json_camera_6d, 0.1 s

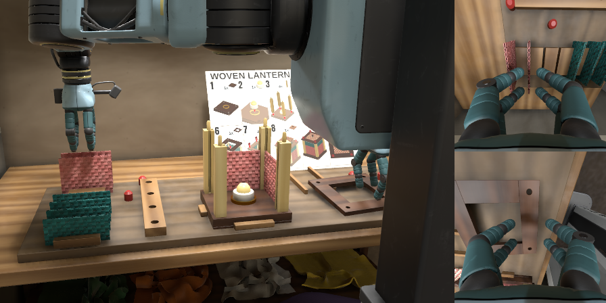R 316 74 969, -1 95 30, 33 29 -90, 46, tips 19 -31 131, 19 31 131, -19 31 131, -19 -31 131. L -322 -19 1021, 0 96 28, 21 27 -94, 18, tips 18 17 131, 19 -17 131, -19 -17 131, -19 17 131. Base. Camera 414, 0 -96 -28
{"right": {"position": [0.316, 0.074, 0.969], "rotation": [0.944, -0.093, 0.315, 0.329, 0.291, -0.899], "gripper": 0.046, "thumb": [0.019, -0.031, 0.131], "index": [0.019, 0.031, 0.131], "middle": [-0.019, 0.031, 0.131], "ring": [-0.019, -0.031, 0.131]}, "left": {"position": [-0.322, -0.019, 1.021], "rotation": [0.977, -0.059, 0.204, 0.212, 0.275, -0.938], "gripper": 0.018, "thumb": [0.018, 0.017, 0.131], "index": [0.019, -0.017, 0.131], "middle": [-0.019, -0.017, 0.131], "ring": [-0.019, 0.017, 0.131]}, "base": [0.000, 0.000, 0.000]}

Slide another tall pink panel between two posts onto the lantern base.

{"right": {"position": [0.316, 0.074, 0.969], "rotation": [0.944, -0.092, 0.315, 0.329, 0.291, -0.899], "gripper": 0.046, "thumb": [0.019, -0.031, 0.131], "index": [0.019, 0.031, 0.131], "middle": [-0.019, 0.031, 0.131], "ring": [-0.019, -0.031, 0.131]}, "left": {"position": [-0.321, -0.015, 1.023], "rotation": [0.977, -0.059, 0.204, 0.212, 0.274, -0.938], "gripper": 0.017, "thumb": [0.018, 0.017, 0.131], "index": [0.019, -0.016, 0.131], "middle": [-0.019, -0.018, 0.131], "ring": [-0.019, 0.016, 0.131]}, "base": [0.000, 0.000, 0.000]}
